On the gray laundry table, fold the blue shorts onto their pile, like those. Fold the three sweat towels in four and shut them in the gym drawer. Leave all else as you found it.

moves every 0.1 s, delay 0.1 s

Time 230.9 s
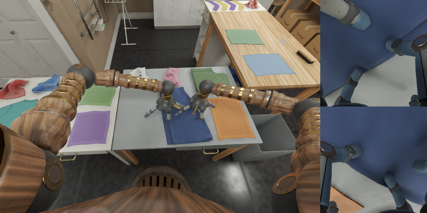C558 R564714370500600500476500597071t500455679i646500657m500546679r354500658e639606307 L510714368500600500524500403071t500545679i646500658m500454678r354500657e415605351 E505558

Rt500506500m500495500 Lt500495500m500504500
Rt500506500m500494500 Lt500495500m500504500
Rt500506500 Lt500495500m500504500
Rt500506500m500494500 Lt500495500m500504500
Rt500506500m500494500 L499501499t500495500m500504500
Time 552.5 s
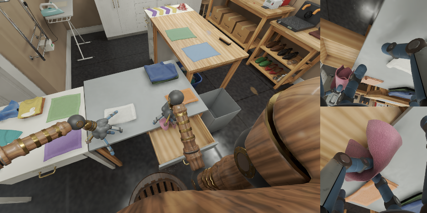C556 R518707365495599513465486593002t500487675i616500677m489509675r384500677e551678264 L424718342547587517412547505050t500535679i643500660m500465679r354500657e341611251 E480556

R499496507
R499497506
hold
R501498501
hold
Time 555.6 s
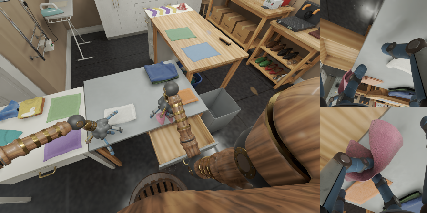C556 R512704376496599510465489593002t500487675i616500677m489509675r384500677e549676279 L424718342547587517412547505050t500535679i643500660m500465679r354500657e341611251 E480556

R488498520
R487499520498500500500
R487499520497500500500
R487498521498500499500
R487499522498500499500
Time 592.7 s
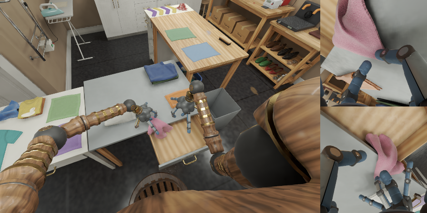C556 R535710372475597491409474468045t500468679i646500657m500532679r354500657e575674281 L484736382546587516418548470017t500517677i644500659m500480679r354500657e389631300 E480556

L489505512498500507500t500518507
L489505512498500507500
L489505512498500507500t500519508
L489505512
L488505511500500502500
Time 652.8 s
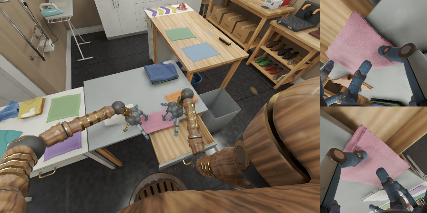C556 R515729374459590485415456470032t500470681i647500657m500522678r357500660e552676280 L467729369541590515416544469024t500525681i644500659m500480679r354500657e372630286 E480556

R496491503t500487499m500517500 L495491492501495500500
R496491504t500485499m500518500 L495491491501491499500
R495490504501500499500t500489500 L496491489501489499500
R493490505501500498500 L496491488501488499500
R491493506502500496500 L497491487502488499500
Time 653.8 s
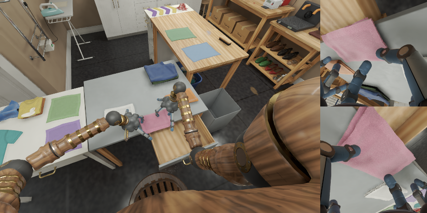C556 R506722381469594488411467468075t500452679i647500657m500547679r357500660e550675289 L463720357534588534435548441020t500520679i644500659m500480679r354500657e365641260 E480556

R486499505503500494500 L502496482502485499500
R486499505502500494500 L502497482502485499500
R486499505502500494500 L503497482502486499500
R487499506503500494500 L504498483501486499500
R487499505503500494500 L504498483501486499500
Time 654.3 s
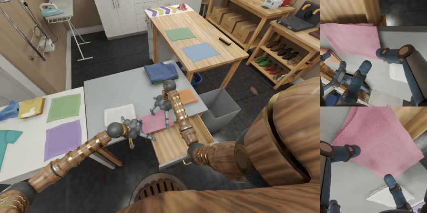C556 R500722385480598492408478467075t500452679i647500657m500547679r357500660e548673294 L463718349526586545453552429020t500520679i644500659m500480679r354500657e369650246 E480556

R487500504502500494500 L504498484502487499500
R488499504502500495500 L504499484502487499500
R488499503503500495500 L504499485501488499500
R489499503502500495500 L504499486501489500500
R489499503502500496500 L505499487501489500500
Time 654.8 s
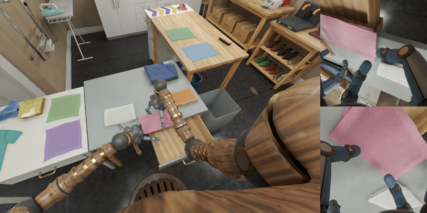C556 R492722388492600497406491467075t500452679i647500657m500547679r357500660e545671299 L464717340515583553475555420020t500520679i644500659m500480679r354500657e378659231 E480556

R490499503502500496500 L505499488501490500500
R491500502502500496500 L505499489501491499500
R492499502501500497500 L504500490501491499500
R493499502501500497500 L503500491501493500500
L503500494500496500500
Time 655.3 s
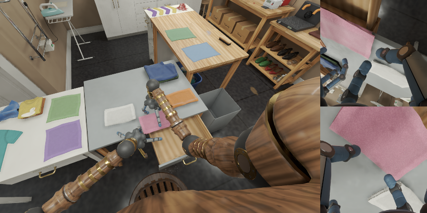C556 R487722390499600499406499467075t500452679i647500657m500547679r357500660e542670303 L466717335507582557491557418020t500520679i644500659m500480679r354500657e384663226 E480556

hold
R500499499
hold
L500499499r501500501
Lt500493500i488499509m500498502r515500512
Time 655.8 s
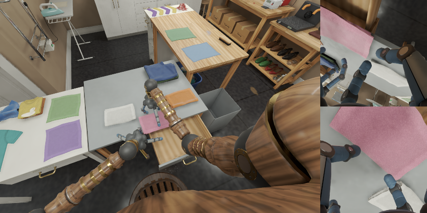C556 R486722390500600499406500467075t500452679i647500657m500547679r357500660e542670303 L466717334505582557493557418020t500520679i644500659m500480679r354500657e384663226 E480556

Lt500478496i455498526m500499504r550498529
Lt500461487i420496531m499492509r585497532
Lt500464484i414496519m499492508r592497520
Lt500476487i446497506m499497504r564498506
Li472498500m500497501r532499499
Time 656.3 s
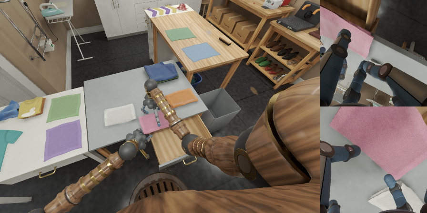C556 R486722390500600499406500467075t500452679i647500657m500547679r357500660e542670303 L466717334505582556493557418000t500480666i559496693m499470689r442497692e384663226 E480556

Lt500497497i483499498m500501500r512500499
Lt500501500i483501494m500505496r512501495
Lt500511508i483503480m500508483r513502481
Lt500513509i491505459m501506460r508503459
Lt500518511i507504450m501495450r494502451
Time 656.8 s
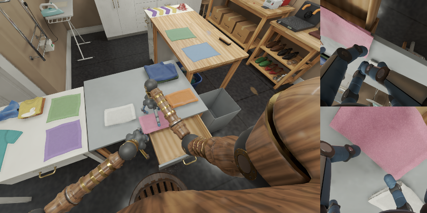C556 R486722390500600499406500467075t500452679i647500657m500547679r357500660e542670303 L466717334505582556493557418000t500481667i523497679m499473681r476498678e384663226 E480556

Lt500521512i513502463m501495457r488501463
Lt500522513i511501482m501504468
Lt500508504i505500494m500495492r495501494
Lm500498497
R501500499 Li501500499r499500499
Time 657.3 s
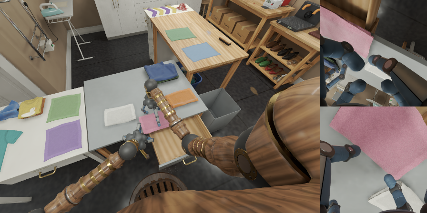C556 R486722390500600499406500467075t500452679i647500657m500547679r357500660e542670303 L466717334505582557493557418014t500499678i534500633m500466633r466500633e384663226 E480556

R501505498
R500510496
R500514495
R500516495
R500518497501499500500
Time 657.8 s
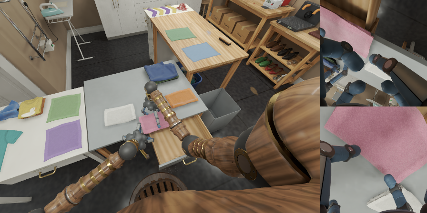C556 R486728388500600499406500467075t500452679i647500657m500547679r357500660e542670301 L466717334505582556493557418015t500500679i534500632m500465632r466500632e384663226 E480556

R500517498
R501515499
R501512499
R501506499
hold
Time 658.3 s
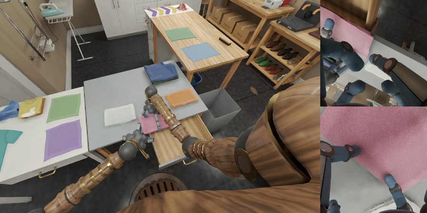C556 R486736388500600500406500466075t500452679i647500657m500547679r357500660e542671300 L466717334505582556493557418015t500500679i534500632m500465632r466500632e384663226 E480556

hold
R500500499
R500501499
R501502499
R501503499
R501503499
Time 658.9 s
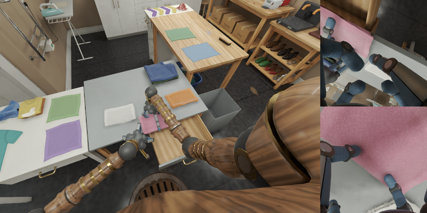C556 R486737388500600500406500466075t500453679i647500657m500547678r357500660e542671300 L466717334505582557493557418015t500500679i534500632m500465632r466500632e384663226 E480556

R500502499
R501503499m501500501
hold
R501502499t500503500m500499501r497500497
Rt500505500m500496500
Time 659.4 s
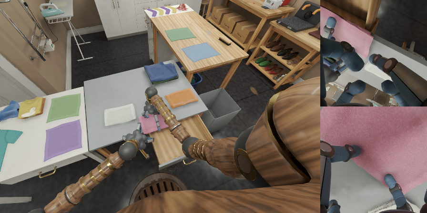C556 R486737389500600500406500466075t500453679i647500657m500547679r357500660e542671300 L466717334505582557493557418015t500500679i534500632m500465632r466500632e384663226 E480556

Rt500505500m500495500
Rt500505500
Rt500505500m500496500
Rt500505500m500496500
Rt500505500
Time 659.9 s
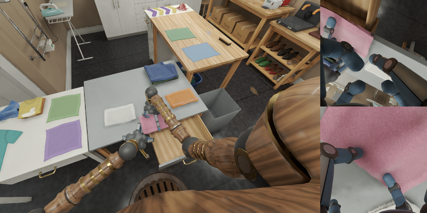C556 R486737389500600500406500466062t500460679i647500657m500542678r358500661e542671300 L466717334505582557493557418015t500500679i534500632m500465632r466500632e384663226 E480556

Rt500505500m500496501
Rt500505500m500496501
Rt500505500m500496500
R501503499t500505500m500495500
Rt500505500m500495500
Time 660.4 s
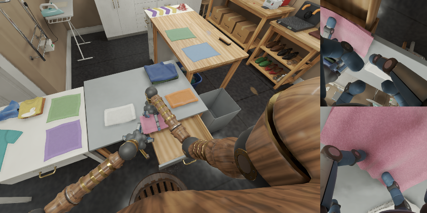C556 R486737389500600500406500466052t500467679i647500657m500538679r358500661e542671300 L466717334505582557493557418015t500500679i534500632m500465632r466500632e384663226 E480556

Rt500505500m500495500
Rt500505500m500495500
Rt500505500m500495500
Rt500505500
Rt500505500m500496501
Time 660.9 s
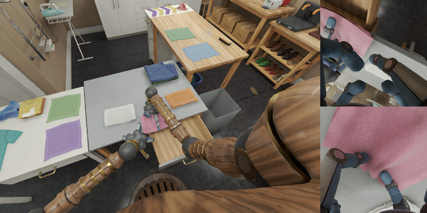C556 R486737389500600500406500466038t500474679i647500657m500532678r358500661e542671300 L466717334505582557493557418015t500500679i534500632m500465632r466500632e384663226 E480556

Rt500505500m500496501
Rt500506500m500496500
Rt500506500m500495500
Rt500506499m500495500
Rt500506499m500495500
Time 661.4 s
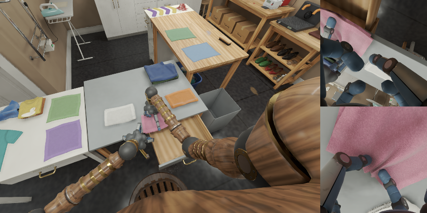C556 R486737389500600500406500466025t500482679i647500657m500526679r358500661e542671300 L466717334505582557493557418015t500500679i534500632m500465632r466500632e384663226 E480556

Rt500506500m500495500
Rm501500500
Rt500507496i498500501m500490496r497500497
Rt500519487i495500504m500472484r500500499
Rt500528479i493500506m500458471r503500503
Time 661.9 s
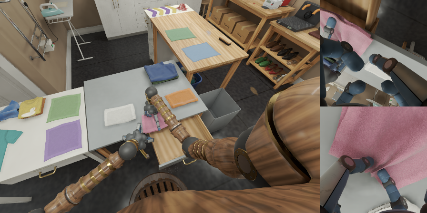C556 R486737389500600500406500466012t500490677i644500659m500521678r359500662e542671300 L466717334505582557493557418015t500500679i534500632m500465632r466500632e384663226 E480556

Rt500528479i492500506m500458468r506500504
Ri492500506r506500504
Ri492500506m499460469r507500505
R501502499i492500505r508500505
Ri492500505r508500505
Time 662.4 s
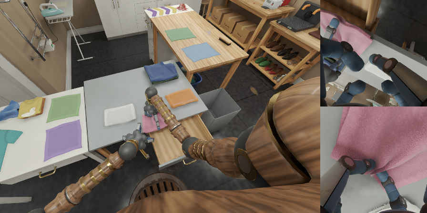C556 R486738389500600500406500466007t500492676i634500667m501519677r368500669e542671300 L466717334505582557493557418015t500500679i534500632m500465632r466500632e384663226 E480556

R501503499i492500505r507500504
Ri492500505r507500504
Ri491500505r506500503
R501502499i492500504r505500502
Ri494500503r504500502
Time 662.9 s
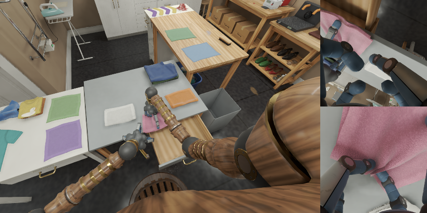C556 R486738389500600500406500466007t500492676i621500675m501519677r379500675e542671300 L466717334505582557493557418015t500500679i534500632m500465632r466500632e384663226 E480556

Ri496500502r504500502
R501503498
hold
R501502499
Rr501500500
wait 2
R501501498501500500500 L505502500502499501500
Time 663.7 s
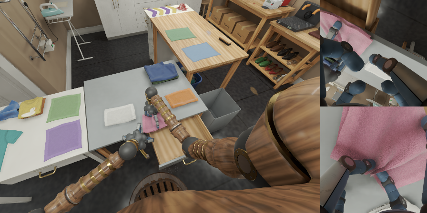C556 R486738389500600500406500466007t500492676i617500677m501519677r385500677e542671300 L466717334505582557493557418015t500500679i534500632m500465632r466500632e384663226 E480556

R501500498502500501500 L510504501504497501500
R501499498503500501500 L514505501506496501500e508505506
R501497497503500501500 L515506501506496501500e504502513
R502496497504501502500 L515507502506496501500e504501516
R502495497504501502500 L515508502507496501500e506502517
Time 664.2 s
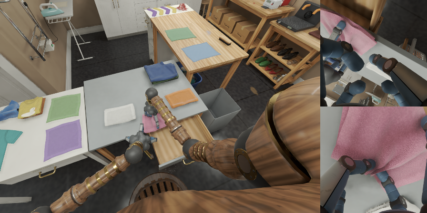C556 R486737388499600503406500466007t500492676i617500677m501519677r385500677e543672297 L471719335501578563496563422015t500500679i534500632m500465632r466500632e387665229 E480556

R502496496504500501500 L516509502508495501500e509503517
R501495496504500501500 L517510503508495501500e513504517
R502496496504500502500 L518511503508495501500e516505517
R502498496504500501500 L519512503509494501500e519506517
R502498496503500501500 L519513504509494501500e522507516
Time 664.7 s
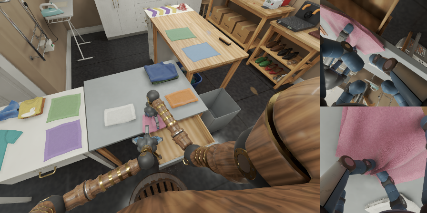C556 R487735387496599511406500466007t500492676i616500677m501519677r385500677e544674290 L480724337493568573502573432015t500500679i534500632m500465632r466500632e393667237 E480556

R501498496502500501500 L519513504509494501500e525508513
L518514504509494502500e529510506
R500499498501500500500 L518514504509494502500e532510504
L517515505509494501500e532509504
L517515505510495501500e535509498
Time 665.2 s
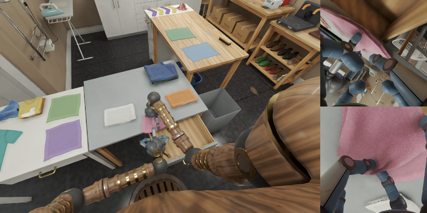C556 R487734385495599515406500466007t500492676i616500677m501519677r385500677e545675287 L490732341481553583508585447015t500500679i534500632m500465632r466500632e412672243 E480556

L516515505509495501500
L515515505509494501500
L513515505509494501500
L512515504508495501500
L510515504506497501500
